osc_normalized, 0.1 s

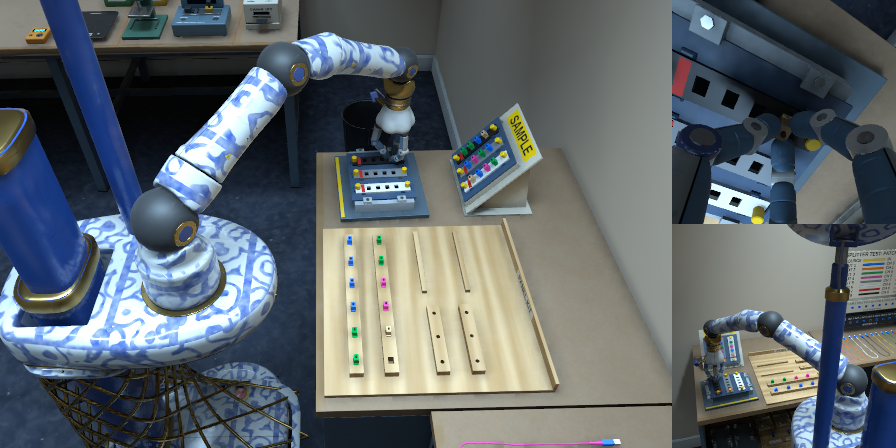R 492 436 68, -2 4 -100, 100 1 -2, 10, tips 0 -12 146, 12 7 146, -12 6 147. Base. Camera 349 -694 962, 0 70 -71, 100 -1 -1

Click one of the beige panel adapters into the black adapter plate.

[-0.001, -0.003, 0.004, 0.000, 0.000, 0.000, 0.84, 0.000, -0.006, -0.002, 0.000, 0.000, 0.000, 0.000, 0.000, 0.000, 0.000, 0.000, 0.000]
